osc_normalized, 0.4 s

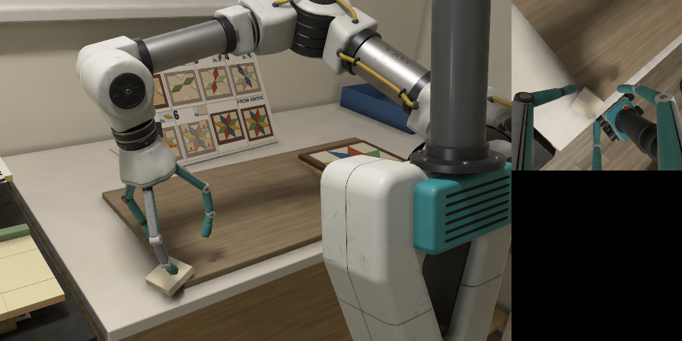R 426 123 848, 1 -31 -95, -91 -40 12, 86, tips 0 -49 199, 43 25 200, -43 25 200. Base. Camera -221 446 1316, 74 -53 -41, -56 -83 7

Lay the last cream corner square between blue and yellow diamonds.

[-0.017, 0.077, -0.101, -0.026, -0.030, -0.098, 0.01, 0.000, 0.000, 0.000, 0.000, 0.000, 0.000, 0.000, 0.000, 0.000, 0.000, 0.000, 0.000]
